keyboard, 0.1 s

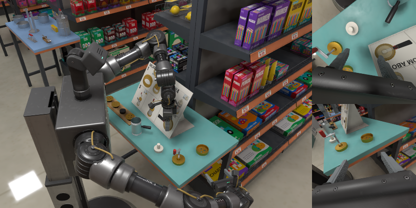R 291 1049 802, -27 34 90, 96 0 29, 88. L 64 966 1068, 1 100 0, 5 0 100, 76. Base. Camera 1929, 0 62 79, 100 0 0

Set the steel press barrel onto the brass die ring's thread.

L> a10 w14 q8
